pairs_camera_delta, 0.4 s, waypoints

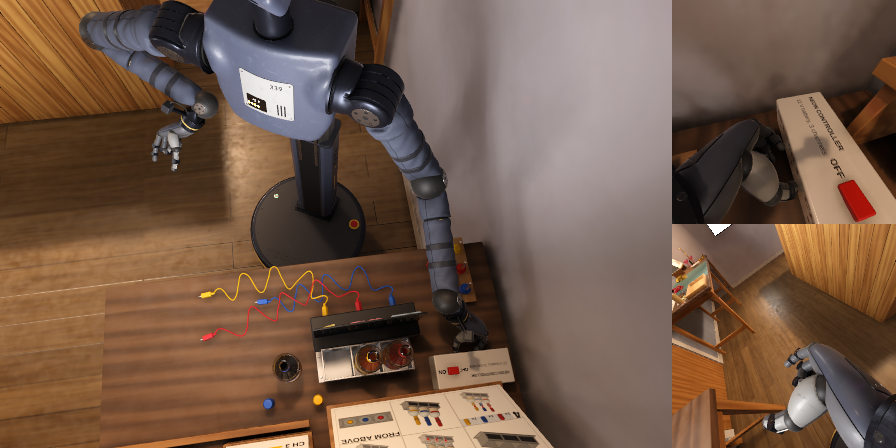R -503 -182 1324, -27 93 25, -79 -37 49, 53, tips 15 0 124, 15 93 125, 6 43 74, -10 40 66, -22 39 59. L 374 357 1286, -8 82 57, -97 6 -23, 32, tips 11 -14 124, 14 -78 125, 6 -44 72, -10 -40 63, -21 -39 57. Base. Camera 1350, 2 -35 -94

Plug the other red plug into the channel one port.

R: position x=+1 y=+1 z=-1 rotation rx=+0.1 ry=+0.0 rz=+0.0 grip=-1 thumb thumb_x=+0 thumb_y=+0 thumb_z=+0 index index_x=+0 index_y=+0 index_z=+0 ring ring_x=+0 ring_y=+0 ring_z=-1 little little_x=+0 little_y=+0 little_z=+0 | L: position x=+0 y=+7 z=-5 rotation rx=-0.4 ry=+0.0 rz=-0.2 grip=-3 thumb thumb_x=+4 thumb_y=-3 thumb_z=+0 index index_x=+1 index_y=+2 index_z=+0 middle middle_x=+1 middle_y=+0 middle_z=-2 ring ring_x=+0 ring_y=+0 ring_z=-1 little little_x=+0 little_y=-1 little_z=+0 | base forward=+0 left=+0 turn_left=+0.1
